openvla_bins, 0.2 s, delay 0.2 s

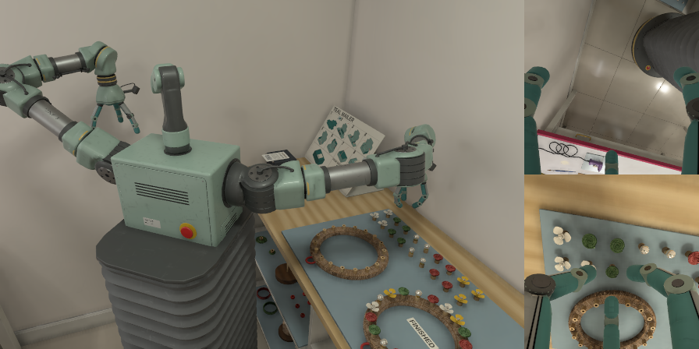R 498 94 1274, 1 88 47, -5 47 -88, 40, tips 0 -28 146, 24 14 147, -24 14 147. L -504 -164 1280, 1 88 47, 94 15 -30, 142, tips 0 82 147, 71 -41 147, -71 -41 147. Base. Camera 1657, -1 -88 -48

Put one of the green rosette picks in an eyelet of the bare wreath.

132 143 136 127 126 128 52 128 128 128 128 128 127 128 128 127 128 128 128 128 128 128 255 128 128 128 128 128 128 128 128 128 128 128 128
